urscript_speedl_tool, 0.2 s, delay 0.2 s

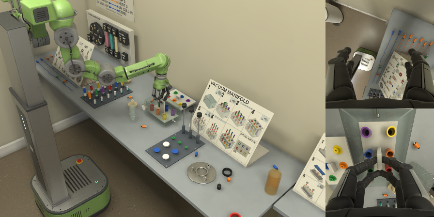R -13 1093 1637, -3 100 -2, -77 -4 -64, 3, tips 18 -10 146, 18 9 146, -18 5 145, -18 -5 145. L -981 919 2232, 0 100 -1, 54 0 84, 126, tips 18 74 147, 18 -74 147, -18 -74 147, -18 74 147. Base. Camera 1204, 0 58 82, 100 0 0

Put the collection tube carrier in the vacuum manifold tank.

speedl(in_tool([0.000, -0.002, 0.021, 0.00, 0.00, 0.00]), a=5) # right
rq_move(255) # right
set_thumb([0.000, 0.000, 0.000]) # right
set_index([0.000, 0.000, 0.000]) # right
set_middle([0.000, 0.000, 0.000]) # right
set_ring([0.000, 0.000, 0.000]) # right
speedl(in_tool([0.000, 0.000, 0.000, 0.00, 0.00, 0.00]), a=5) # left
rq_move(0) # left
set_thumb([0.000, 0.000, 0.000]) # left
set_index([0.000, 0.000, 0.000]) # left
set_middle([0.000, 0.000, 0.000]) # left
set_ring([0.000, 0.000, 0.000]) # left
set_base([0.000, 0.000, 0.00])
